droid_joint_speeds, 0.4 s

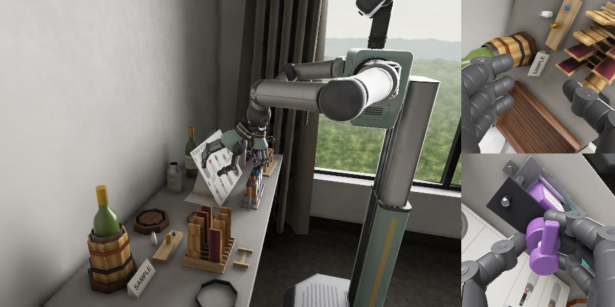R joints 83 32 -115 97 -62 -10 16, 489 -169 935, 1 0 -100, -74 67 -1, 28, tips 0 -19 143, 23 14 144, 0 27 146, -23 15 144. L joints 85 72 -92 121 -66 -39 153, 564 381 1132, 59 18 -79, -73 -30 -61, 48, tips 0 34 145, 23 -32 147, 0 -32 147, -23 -32 147. Torso joints 916. Base. Camera 299 1258 1533, 21 -91 -36, -97 -24 3

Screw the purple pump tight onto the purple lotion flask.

[-0.21, 0.06, 0.31, -0.03, -0.21, -0.14, 1.95, 0.90, 0.000, 0.004, 0.000, 0.000, -0.003, 0.000, 0.000, -0.004, 0.002, 0.000, -0.003, 0.001, 0.00, 0.00, 0.00, 0.00, 0.00, 0.00, 0.00, 0.62, 0.000, 0.000, 0.000, 0.000, 0.000, 0.000, 0.000, 0.000, 0.000, 0.000, 0.000, 0.000, -0.001, 0.000, 0.000, 0.000]
